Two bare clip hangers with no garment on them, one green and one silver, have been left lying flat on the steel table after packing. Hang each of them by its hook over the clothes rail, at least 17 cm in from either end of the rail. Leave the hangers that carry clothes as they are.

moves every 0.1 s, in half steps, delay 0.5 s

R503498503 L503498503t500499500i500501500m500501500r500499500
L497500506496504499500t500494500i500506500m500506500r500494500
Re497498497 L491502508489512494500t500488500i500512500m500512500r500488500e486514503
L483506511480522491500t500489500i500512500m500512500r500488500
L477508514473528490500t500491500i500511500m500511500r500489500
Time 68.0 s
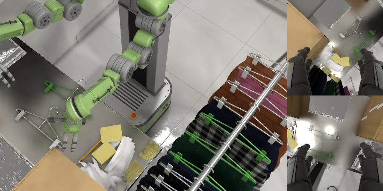C563 R338888467504599485407509535126t518426647i518574647m482574647r482426647e385853529 L426877400471596502494496600126t518574647i518426647m482426647r482574647e478850461

L471508519468536487500t500494500i500511500m500511500r500489500
L470510524466540483500t500495500i500511500m500511500r500489500
L470510527465544481500t500495500i500511500m500511500r500489500
L474512528465544478500t500493500i500511500m500511500r500489500
L478516532466546477500t500492500i500511500m500511500r500489500
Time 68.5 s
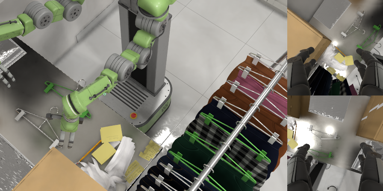C563 R338888467504599485407509536126t518426647i518574647m482574647r482426647e385853529 L423878401476597493507509599105t518561647i518440647m482440647r482560647e475853464

L481520535468546476500t500491500i500512500m500512500r500488500
L487524538469544474500t500491500i500510500m500510500r500490500
L492528544471544470500t500491500i500505500m500505500r500495500
L499532548472544469500t500492500i500504500m500504500r500496500
L502536551475544469500t500498500i500502500m500502500r500498500
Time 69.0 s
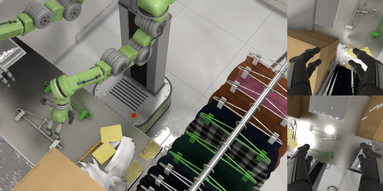C563 R338888467504599485407509536126t518426647i518574647m482574647r482426647e385853529 L415882407485595471547533582078t518551647i518457647m482457647r482543647e470860475

L508540554478544466500t500491498i500517496m500517496r500483496
L513542557479546464500t500497500i500501500m500501500r500499500
L519544560479546464500t500497500i500501500m500501500r500499500
L522546560482544464500t500499500i500492501m500492501r500508501
L525546560483544463500
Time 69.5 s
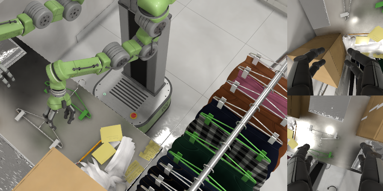C563 R338888467504599485407509535126t518426647i518574647m482574647r482426647e385853529 L413889418493587451582533546056t518538647i518466647m482466647r482534647e472871490

L526544561483544463500t500499500i500497500m500497500
L526544561483544463500
L525542560483544463500
L525540560483546463500
L525540560483546463500
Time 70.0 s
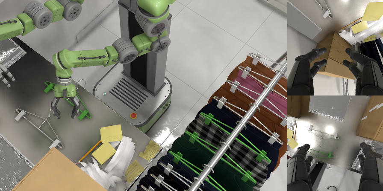C563 R338887467504599485407509535126t518426647i518574647m482574647r482426647e385853529 L417899431496579439599511508049t518534646i518469646m482469646r482531646e480881502

L523540558483544463500
L523540558483544463500
L525538560485544462500
L526540561486544463500
L526540561486544463500
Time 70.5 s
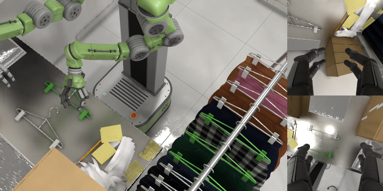C563 R338888467504599485407509536126t518426647i518574647m482574647r482426647e385853529 L423910446493570429592477468050t518533646i518467646m482467646r482533646e494892513

L529542561485544462500
L532540561485544462500
L535540561486546463500
L535540561488546462500
L535540558488546462500
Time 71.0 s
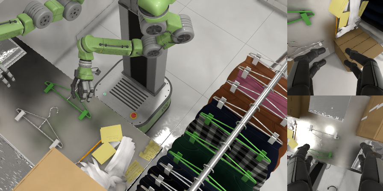C563 R338888467504599485407509536126t518426647i518574647m482574647r482426647e385853529 L429920461486563424560444443050t518533646i518467646m482467646r482533646e511896519

L536540557486546463500
L538538556488546464500
L536536554489548466500
L536534551489548466500
L533530546490544470500
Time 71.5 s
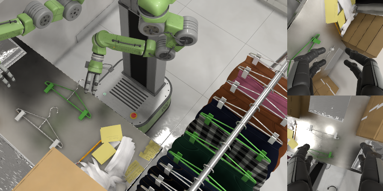C563 R338887467504599485407509536126t518426647i518574647m482574647r482426647e385853529 L438931478473560424506422437050t518533646i518467646m482467646r482533646e531900516

L529524536490536476500
L524518527493528482500
L517512520495522486500
L510506513497514491500
L504502507
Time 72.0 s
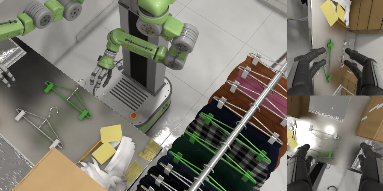C563 R338887467504599485407509536126t518426647i518574647m482574647r482426647e385853529 L447940492461561431458422454050t518533646i518467646m482467646r482533646e542904506

hold
hold
hold
hold
L503500503
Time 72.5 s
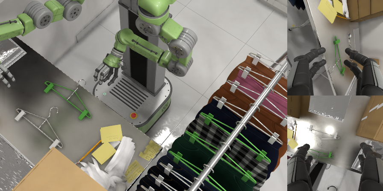C563 R338888467504599485407509536126t518426647i518574647m482574647r482426647e385853529 L450943496456563436443425466050t518533646i518467646m482467646r482533646e545905500

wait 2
L501500504
L494506511501500501500t500494500i500506500m500506500r500494500
L486516520503502506500t500489500i500511500m500511500r500489500
L480526528504502510500t500488500i500512500m500512500r500488500
L476532535506504511500t500489500i500511500m500511500r500489500
L470540541505504514500t500496499i500506499m500506499r500494499
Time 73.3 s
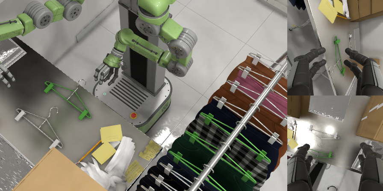C563 R338888467504599485407509536126t518426647i518574647m482574647r482426647e385853529 L450943496456563436443425466050t518533646i518467646m482467646r482533646e545905499

L463544545507504516500t500485494i500522492m500522492r500478492
L459550541507504516500t500498500i500502500m500502500r500497500
L454552533507504513500t500493498i500510497m500510497r500490497
L454550522506504511500t500505503i500492504m500492504r500508504
L456542509504504510500t500504502
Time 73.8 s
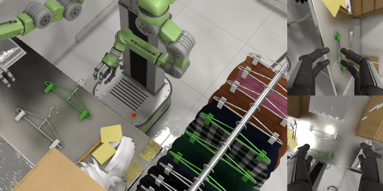C563 R338888467504599485407509536126t518426647i518574647m482574647r482426647e385853529 L446948501452562438447423464025t518520647i518479646m482479646r482521646e541908499

L463532497
L468522487503502503500
L475514483
L480508483
L485504484
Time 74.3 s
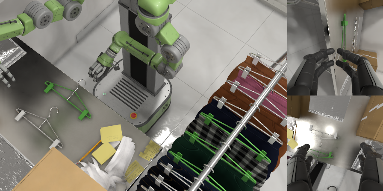C563 R338888467504599485407509536126t518426647i518574647m482574647r482426647e385853529 L435961510442558443456419462005t518512644i518491644m482491644r482510644e533915502

L486504486
L492500491
hold
L501498501
hold
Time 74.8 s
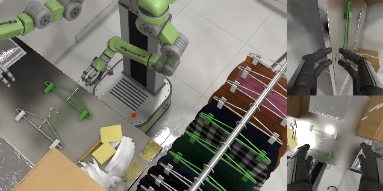C563 R338888467504599485407509536126t518426647i518574647m482574647r482426647e385853529 L426967507440558444458418461016t518516647i518484647m482484647r482516647e532919509

Lt500497500i500503500m500503500r500497500
Lt500495500i500505500m500505500r500495500
Lt500495500i500505500m500505500
Lt500495500i500505500m500505500r500495500
Lt500495500i500505500m500505500r500495500
Lt500495500i500505500m500505500r500495500
Lt500495500i500505500m500505500r500495500
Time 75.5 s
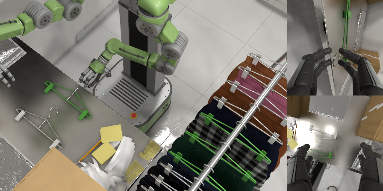C563 R338888467504599485407509536126t518426647i518574647m482574647r482426647e385853529 L424967505440558444458418461014t518515647i518485647m482485647r482515647e531919509

Lt500499499i500502499m500502499r500498499
Lt500497499i500506498m500505498r500495498
Lt500496499m500506498r500495498
Lt500496499
Li500505498m500505498
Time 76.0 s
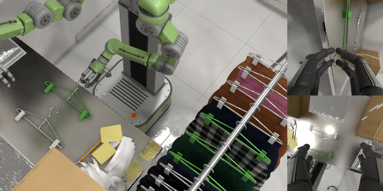C563 R338888467504599485407509536126t518426647i518574647m482574647r482426647e385853529 L424967505440558444458418461000t518507647i518492647m482492647r482508647e531919509

Lr500495498
L503500503
L511498511
L522492520
L524472524
L520452520i500505498m500501500r500499500
L515430516m500499500r500501500
L510414513499500499500
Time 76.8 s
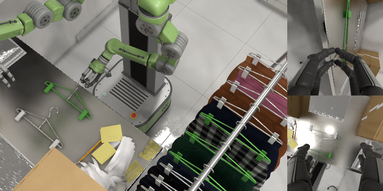C563 R338888467504599485407509536126t518426647i518574647m482574647r482426647e385853529 L424968505440558444458418461000t518506647i518493647m482494647r482507647e531919509

L508400511497502497500m500498500r500502500
L508392509499502496500r500502500
L513386504497504491500m500498500r500502500e491488506
L514388495496504487500t500498498m500500499r500501499e486498514
L516392479490506479500i500504498r500500499e479502524
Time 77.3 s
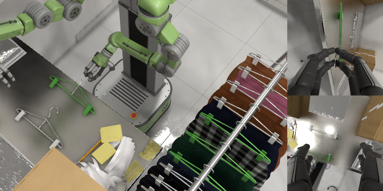C563 R338888467504599485407509536126t518426647i518574647m482574647r482426647e385853529 L429956510440558445458418461000t518506647i518493647m482497645r482503645e533916505

L510398465485508473500e471496534
L505414453481508469500m500502499
L499432445478508469500t500497499r500499500e464488538
L498448438478508469500m500502499
L497454433479506467500r500498500
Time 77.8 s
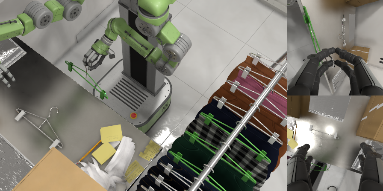C563 R338888467504599485407509535126t518426647i518574647m482574647r482426647e385853529 L432929510442561446450421464000t518506646i518494647m482493646r482507645e531913505

R501498501 L499460431481506466500m500503499
L501464429481506466500
L504468426483508466500
L505470422483508466500r500498499
L508474419485508464500e458488505
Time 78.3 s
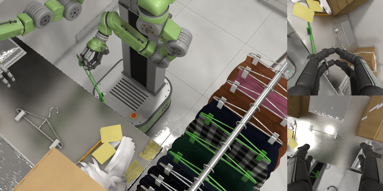C563 R338888467504599485407509536126t518426647i518574647m482574647r482426647e385853529 L433910497455566439428434481000t518507646i518494647m482493645r482507645e524910514

L508478417488508464500m500503499e449496499
L508480414489508463500r500498499e446494494
L510480410492508463500t500498499e445492487
L512482404493506462500m500503499r500497499
L513482398496506462500e437488470
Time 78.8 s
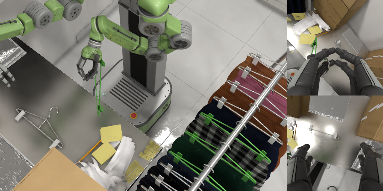C563 R338888467504599485407509536126t518426647i518574647m482574647r482426647e385853529 L434901475474568431408461496000t518506646i518494647m482493646r482507645e513903519

L511476394496504465500e431486458
L511470394498502469500r500499500
L515462396499500473500e440474447
L521454401499496479500m500501500e446474441
Re499502499 L528442408496492487500r500500499e457466444
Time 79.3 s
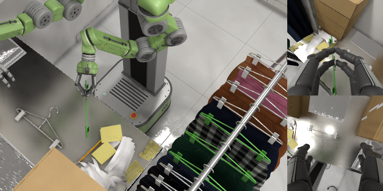C563 R338888467504599485407509536126t518426647i518574647m482574647r482426647e385853529 L437897450493569428400493503000t518507646i518494647m482494645r482506645e499900515

L535434418494490491500m500499500
L543426427493488499500r500501500
L546420435490486504500r500502500
L546414444486484508500m500499500
L546410452484482510500e481472455
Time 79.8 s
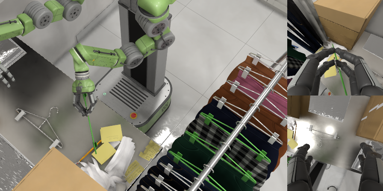C563 R338888467504599485407509535126t518426647i518574647m482574647r482426647e385853529 L441887423510569428401515501000t518507646i518494646m482495645r482505645e484893502

L544404462482482510500e479470456
L543400469482480510500r500499500
L543396478482480507500
L541396485482478504500m500502500r500498500
L544396491483478500500r500497500
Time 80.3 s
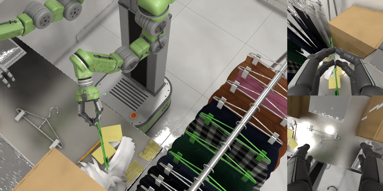C563 R338888467504599485407509535126t518426647i518574647m482574647r482426647e385853529 L452868408517564425401512488000t518507646i518494646m482493645r482508645e481885493

L550400496484476498500m500503499
L559406504486474497500
L569412508490472496500
L582426512492470494500r500498499e499460476
L592440517492470494500e503476475
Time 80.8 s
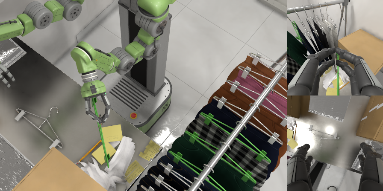C563 R338888467504599485407509535126t518426647i518574647m482574647r482426647e385853529 L464840400529552420406503467000t518507646i518494646m482493646r482507646e476870482

L599462521493470496500e516490479
L603476522494470497500
L597492522496472499500m500501500r500500499
L587500524497476500500m500499500
L572506522497482500500r500501500
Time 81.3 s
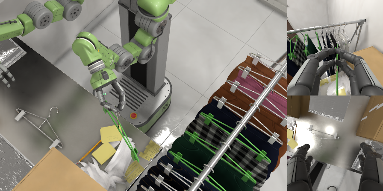C563 R338888467504599485407509535126t518426647i518574647m482574647r482426647e385853529 L481820401549545425415502447000t518507646i518494646m482494645r482506645e475859478

L559508520497486500500
L545506515499488499500r500501500
L534504512500490500500
L518502507
hold
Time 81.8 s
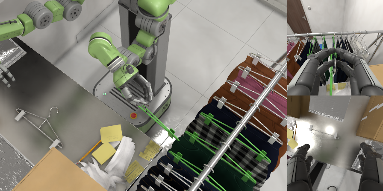C563 R338888467504599485407509536126t518426647i518574647m482574647r482426647e385853529 L505816407565541437430501429000t518507646i518494646m482495645r482506645e481859475

hold
hold
hold
hold
Lr500499500
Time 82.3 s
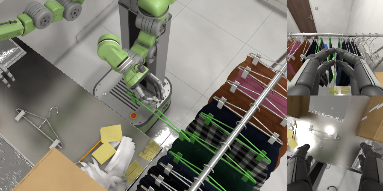C563 R338888467504599485407509536126t518426647i518574647m482574647r482426647e385853529 L514818409570541441436500423000t518507646i518494646m482494645r482507645e486862475

hold
hold
L501498504m500501500
Lr500499500
hold
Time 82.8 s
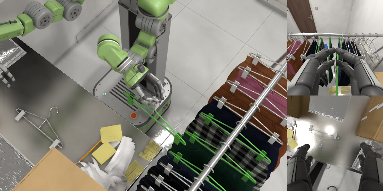C563 R338888467504599485407509536126t518426647i518574647m482574647r482426647e385853529 L514818409570541441436500423000t518507646i518494646m482494645r482507645e486862475

hold
hold
Lr500498500
hold
Lm500502499
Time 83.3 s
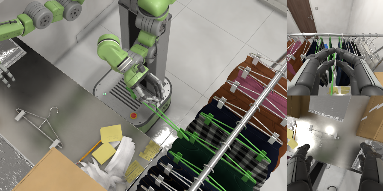C563 R338888467504599485407509536126t518426647i518574647m482574647r482426647e385853529 L514818410570541441436500423000t518507646i518494646m482494645r482507645e486862475

Lr500499499
hold
Lm500501499
hold
hold
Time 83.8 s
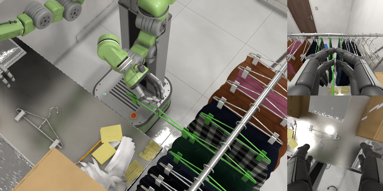C563 R338888467504599485407509536126t518426647i518574647m482574647r482426647e385853529 L514818410570541441436500423000t518507646i518494646m482494646r482506646e486862475

hold
Lr500501500
Lm500499500
hold
hold
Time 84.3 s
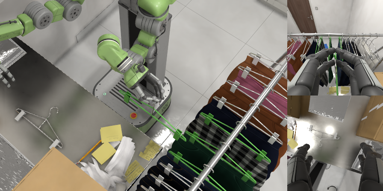C563 R338888467504599485407509536126t518426647i518574647m482574647r482426647e385853529 L514818410570541441436500423000t518507646i518494646m482494645r482506645e486862475

hold
Lm500501500r500499500
hold
hold
hold
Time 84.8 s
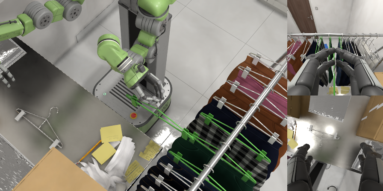C563 R338888467504599485407509536126t518426647i518574647m482574647r482426647e385853529 L514818410570541441436500423000t518507646i518494646m482493645r482507645e486862475

hold
Lm500502500r500498500
hold
hold
Lr500498499
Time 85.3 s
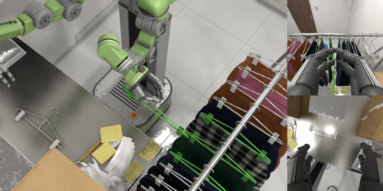C563 R338888467504599485407509536126t518426647i518574647m482574647r482426647e385853529 L514818410570541441436500423000t518507646i518494646m482493645r482507645e486862475

hold
Lr500499499
hold
L511502494m500501499
Re497498497 L524504482e507506473
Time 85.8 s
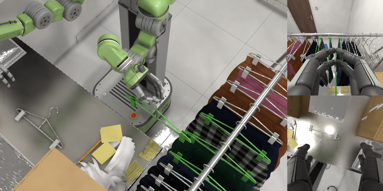C563 R338888467504599485407509536126t518426647i518574647m482574647r482426647e385853529 L514818410570541441436500423000t518507646i518494646m482494646r482507646e486862475

L539506471501498501500e515504466
Re497496497 L546508464503498503500e523502463
L554510455501500504500m500500499r500500499e534496469
L561512451501500504500m500499500
L570512446501500504500
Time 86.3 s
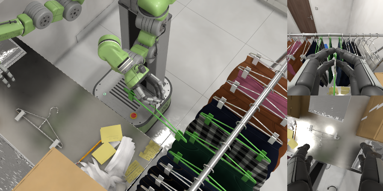C563 R338888467504599485407509535126t518426647i518574647m482574647r482426647e385853529 L515818408570541441436500423000t518507646i518494646m482494645r482506645e486862475

L574514441503498503500
L574514439504500504500
L573512440504500504500
L571510444503500506500
L570510448503500506500
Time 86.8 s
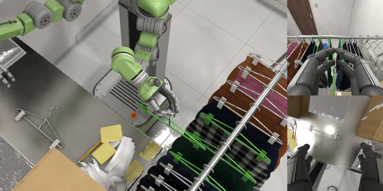C563 R338888467504599485407509536126t518426647i518574647m482574647r482426647e385853529 L528821397570544443437500422000t518507646i518494646m482494645r482507644e493862467

L566508453503502506500
L560504455501502504500m500501500
L551502461500502503500
L546500467
L539500471500500500500
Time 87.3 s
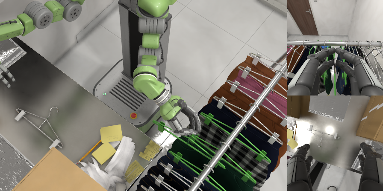C563 R338888466504599485407509536126t518426647i518574647m482574647r482426647e385853529 L547825381568550446438501422000t518507646i518494646m482493645r482507644e506859457

L534498475500500500500
L529502481
L523508486
L517514492
L510514496
